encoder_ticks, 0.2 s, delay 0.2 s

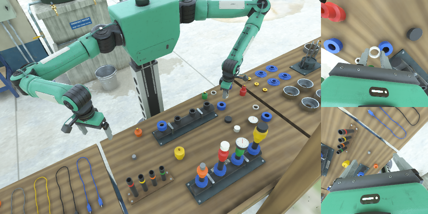R joints 71 79 -62 111 -90 99 -103, 489 -464 321, 0 0 -100, -71 -70 0, 110. L joints 85 61 -121 122 67 -62 99, 419 299 74, 0 -1 -100, 52 -86 1, 35. Torso joints 771. Base. Camera 1093 -414 983, -64 26 -72, 47 87 -11
2852,2942,1342,3314,1019,3179,878,110,3010,2747,677,3441,2809,1343,3170,35,771,0,0,2048

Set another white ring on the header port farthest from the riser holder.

2872,2945,1318,3315,1022,3173,878,110,3035,2597,752,3479,2868,1255,3324,32,772,0,0,2048
